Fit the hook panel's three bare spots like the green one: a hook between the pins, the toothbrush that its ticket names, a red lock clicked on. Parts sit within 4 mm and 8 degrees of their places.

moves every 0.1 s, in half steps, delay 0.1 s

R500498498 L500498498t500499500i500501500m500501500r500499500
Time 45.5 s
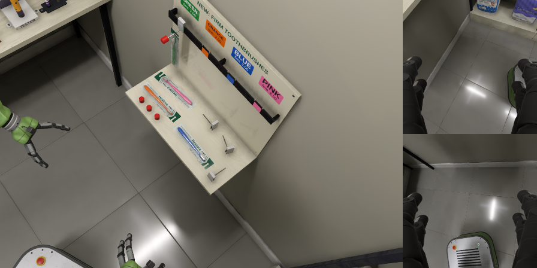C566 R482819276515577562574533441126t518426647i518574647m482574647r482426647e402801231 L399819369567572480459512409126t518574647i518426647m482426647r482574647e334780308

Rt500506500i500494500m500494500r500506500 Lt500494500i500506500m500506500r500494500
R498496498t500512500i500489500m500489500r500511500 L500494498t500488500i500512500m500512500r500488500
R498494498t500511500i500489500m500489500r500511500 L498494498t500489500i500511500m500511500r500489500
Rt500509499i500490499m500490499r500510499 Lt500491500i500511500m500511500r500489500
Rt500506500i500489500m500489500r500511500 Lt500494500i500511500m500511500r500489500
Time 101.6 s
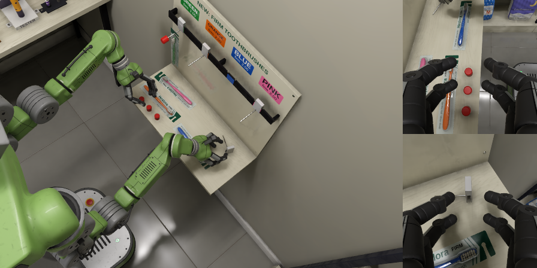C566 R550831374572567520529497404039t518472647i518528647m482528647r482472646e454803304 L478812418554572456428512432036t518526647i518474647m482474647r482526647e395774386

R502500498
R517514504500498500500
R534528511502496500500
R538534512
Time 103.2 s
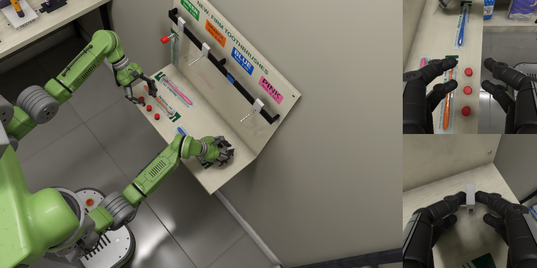C566 R558838377571567521531498405009t518489647i518514647m482528647r482472646e459803308 L478812418554572456428512432036t518526647i518474647m482474647r482526647e395774386

Rt500504499i500488497
Rt500506498i500486495
Rt500508497i500485494
Rt500510496i500485492
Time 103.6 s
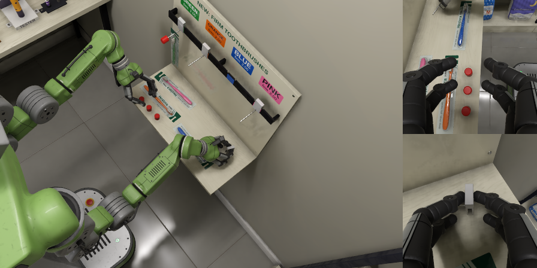C566 R558838377571567521531498405007t518488648i518511648m482528647r482472646e459803308 L478812418554572456428512432036t518526647i518474647m482474647r482526647e395774386

Rt500511495
hold
hold
hold
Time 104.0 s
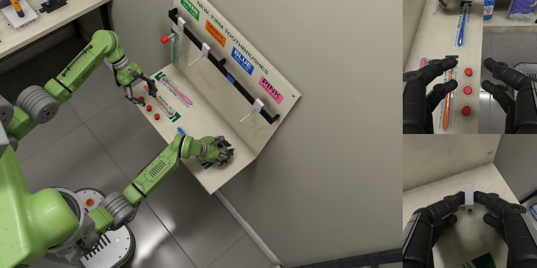C566 R558838377571567521531498405006t518489647i518511647m482528647r482472646e459803308 L478812418554572456428512432036t518526647i518474647m482474647r482526647e395774386

R498498500
hold
hold
hold
R498482498498494502500
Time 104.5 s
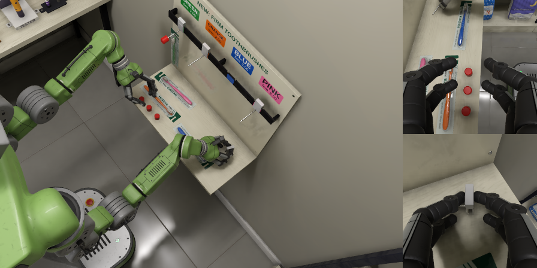C566 R558838377571567521531497405006t518489647i518511647m482528647r482472646e459803308 L478812418554572456428512432036t518526647i518474647m482474647r482526647e395774386

R499466496497486505500
R500460490493474507500
R497464482492462511500
R496470474490454514500
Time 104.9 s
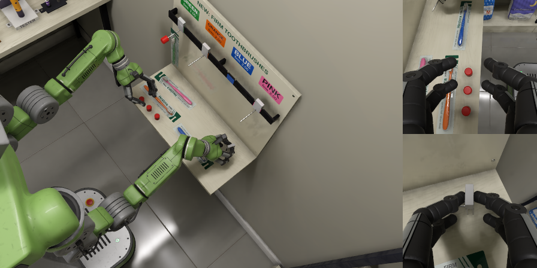C566 R558833377567570526540496408006t518489647i518511647m482528647r482472646e460801307 L478812418554571456428512432036t518526647i518474647m482474647r482526647e395774386

R495474470490448514500
R495480468492444511500
R495484466495442509500
R494488462497440509500
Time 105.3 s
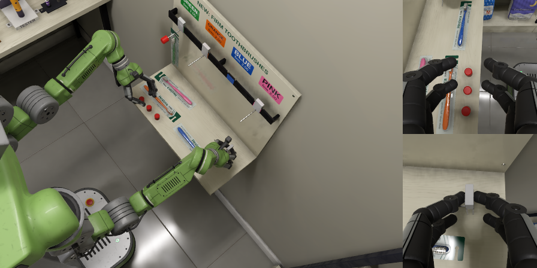C566 R556829372548577542569495428006t518489647i518511647m482528647r482472646e464799303 L478812418554571456428512432036t518526647i518474647m482474647r482526647e395774386

R494492460499438508500
R494498458503436506500
R494504460507436505500
R494510460510436502500
